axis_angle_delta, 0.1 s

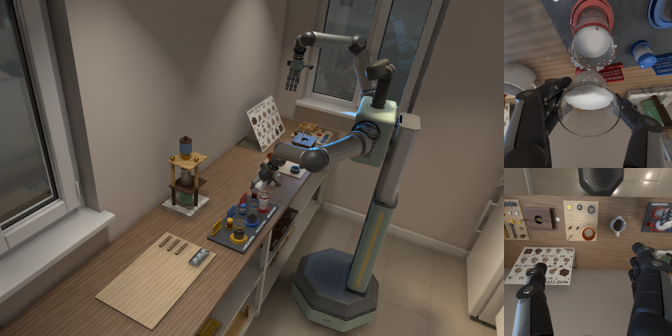R 525 -193 562, 0 0 -100, 0 100 0, 126, tips 0 -75 145, 23 74 147, 0 74 147, -23 74 147. L 533 273 148, 43 -20 -88, 43 90 0, 65, tips 0 43 145, 23 -32 146, 0 -40 147, -23 -32 146. Base. Camera 80 1793 1198, 27 -81 -52, -93 -36 9

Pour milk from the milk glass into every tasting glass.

right position: 0.0 0.0 0.0
left position: 0.0 0.0 0.1; gripper: 5.0; thumb: 0.0 -2.1 -0.4; index: 0.0 1.1 -0.2; middle: 0.0 1.4 -0.2; ring: 0.0 0.9 -0.2
base: 0.0 0.0 0.0
